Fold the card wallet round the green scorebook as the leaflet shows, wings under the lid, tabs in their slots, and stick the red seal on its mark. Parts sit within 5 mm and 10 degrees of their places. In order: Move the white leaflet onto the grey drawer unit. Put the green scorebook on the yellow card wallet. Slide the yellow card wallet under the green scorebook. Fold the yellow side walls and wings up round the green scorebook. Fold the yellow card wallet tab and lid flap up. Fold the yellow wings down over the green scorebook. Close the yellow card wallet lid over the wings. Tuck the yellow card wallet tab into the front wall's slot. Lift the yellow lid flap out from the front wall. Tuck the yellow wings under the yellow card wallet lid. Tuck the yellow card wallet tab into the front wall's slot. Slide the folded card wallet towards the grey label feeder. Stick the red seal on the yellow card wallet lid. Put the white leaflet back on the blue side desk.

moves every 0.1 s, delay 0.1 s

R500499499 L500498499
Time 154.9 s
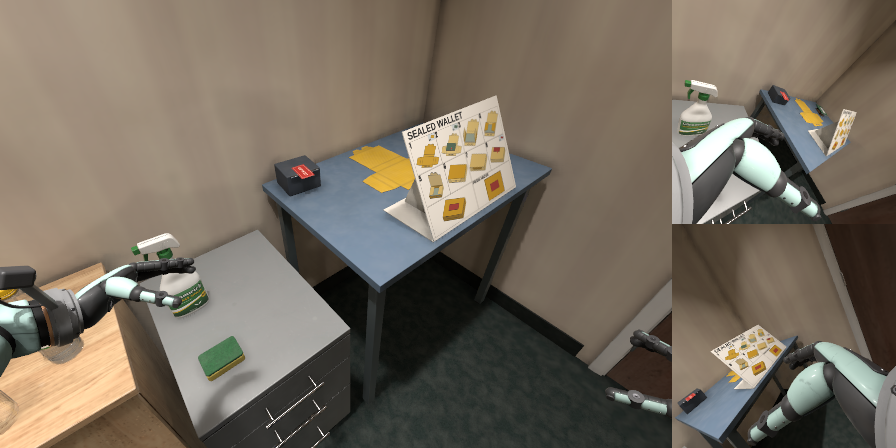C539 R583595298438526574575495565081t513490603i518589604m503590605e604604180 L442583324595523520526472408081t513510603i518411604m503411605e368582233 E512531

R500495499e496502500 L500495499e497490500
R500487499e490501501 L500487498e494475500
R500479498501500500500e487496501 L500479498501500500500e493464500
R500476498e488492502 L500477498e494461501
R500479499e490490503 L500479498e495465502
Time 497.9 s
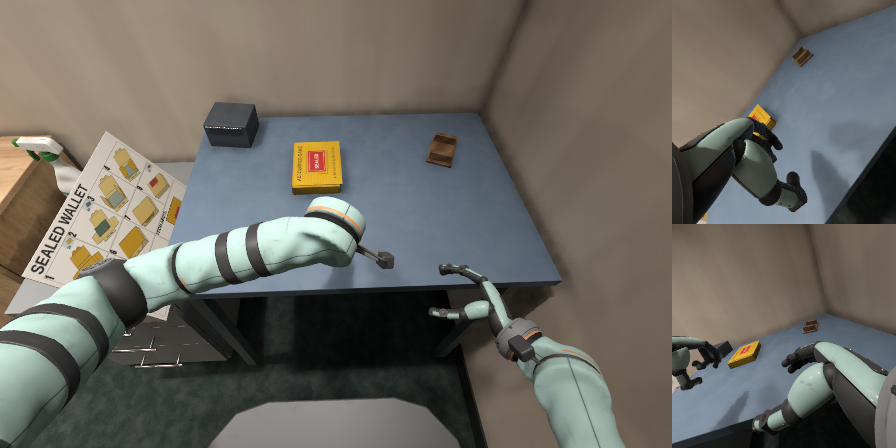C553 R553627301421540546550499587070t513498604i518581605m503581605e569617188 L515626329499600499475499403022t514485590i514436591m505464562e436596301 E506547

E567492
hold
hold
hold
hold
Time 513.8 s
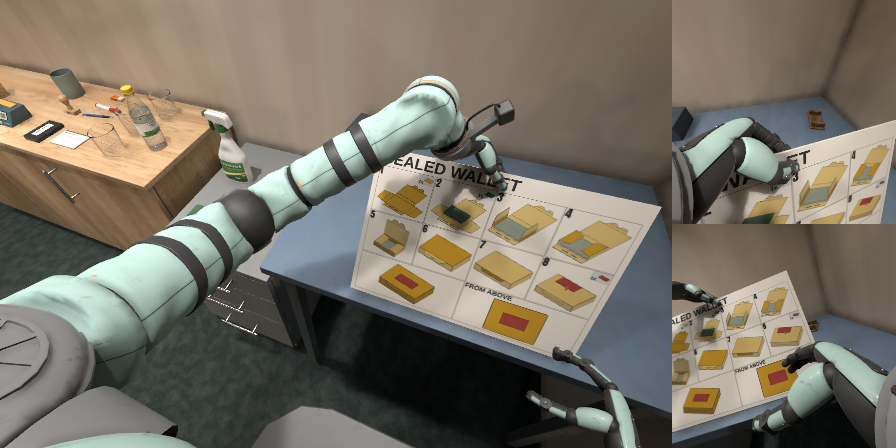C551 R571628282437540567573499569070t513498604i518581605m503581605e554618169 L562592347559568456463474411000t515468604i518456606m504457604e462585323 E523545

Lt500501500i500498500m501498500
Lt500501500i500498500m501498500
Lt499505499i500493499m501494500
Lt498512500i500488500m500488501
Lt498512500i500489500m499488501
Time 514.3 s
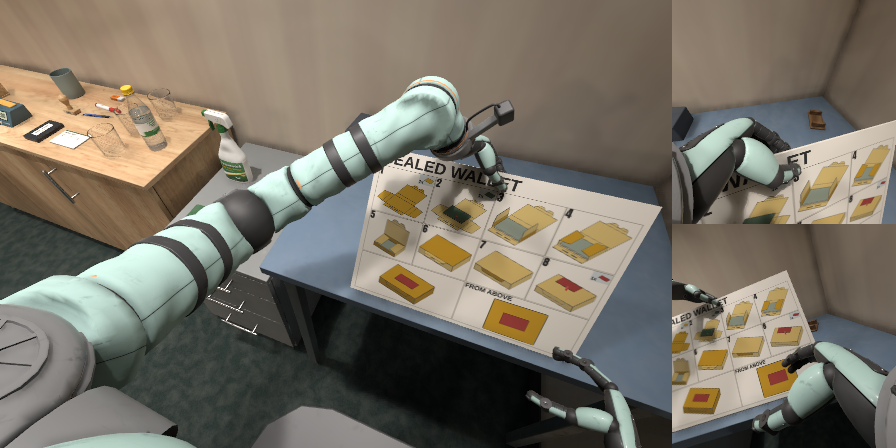C551 R571628282437540567573499569070t513498604i518581605m503581605e554618168 L562593347559568456463474411012t514474604i518449605m506450604e462585323 E523545

Lt499506500m498491501
Lt499501500
hold
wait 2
L499496500
L500485505
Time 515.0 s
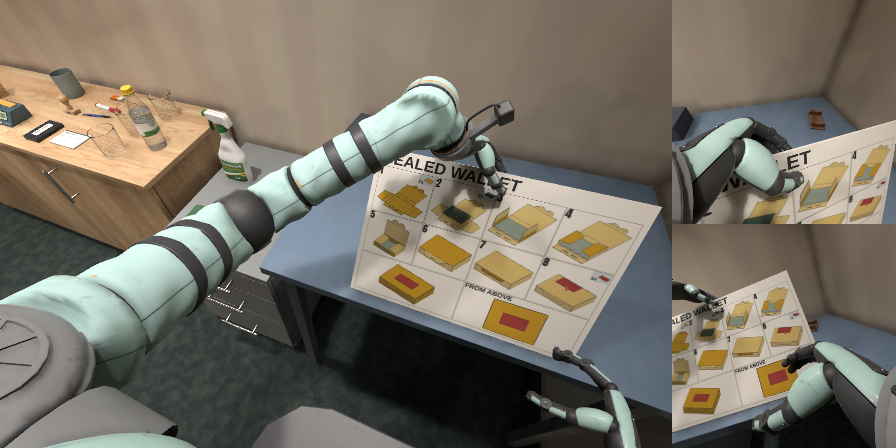C551 R571628282437540567573499569070t513498604i518581605m503581605e554618168 L562592347559568456463474411026t513480604i518442605m504442605e462585323 E523545

L498474511
L486467513
L472464513
L461467512
L455473509
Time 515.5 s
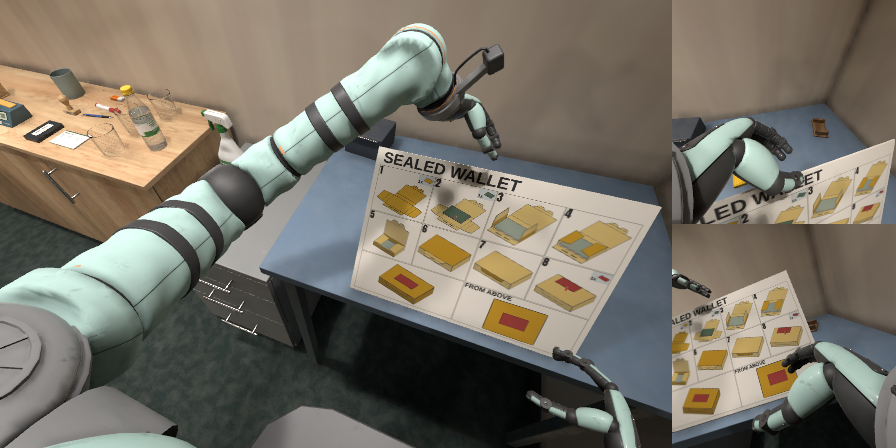C551 R571628282437540567573499569070t513498604i518581605m503581605e554617168 L552576354559568457464475410026t513480604i518442605m504442605e455576328 E523545

L457479507e471495505
L464484505
L474489503
L483492501
L491495500
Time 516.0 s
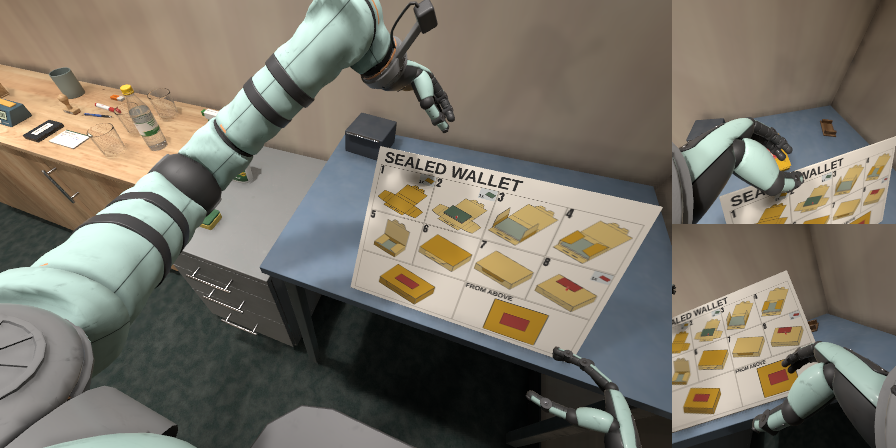C551 R571628282437540567573499569070t513498604i518581605m503581605e554617168 L535568357559568457464475410026t513480604i518442605m504442605e443574330 E523545

hold
hold
hold
hold
hold
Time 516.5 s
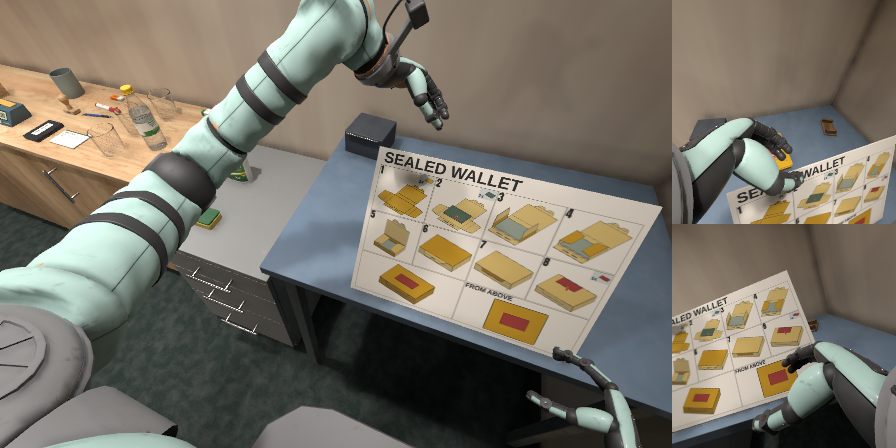C551 R571628282438540567573499569070t513498604i518581605m503581605e554617168 L534568357559568456463474411026t513480604i518442605m504442605e442573330 E523545

hold
hold
hold
hold
hold
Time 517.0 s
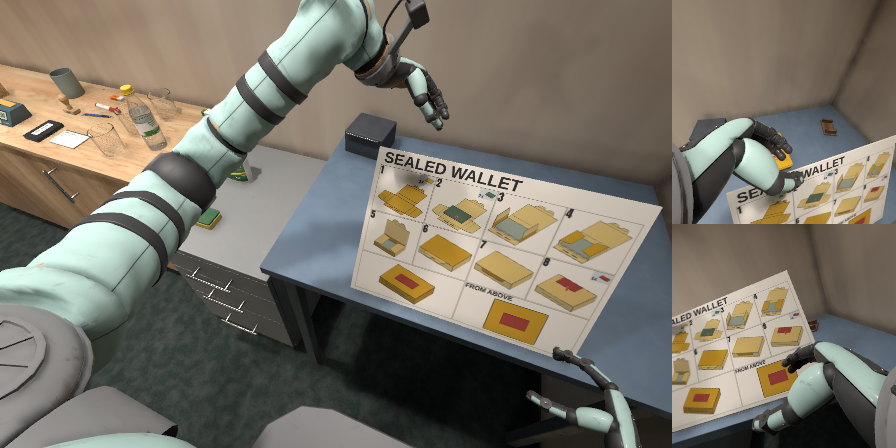C551 R571628282438540567573499569070t513498604i518581605m503581605e554617168 L534568357559568456463474411026t513480604i518442605m504442605e442573330 E523545

done
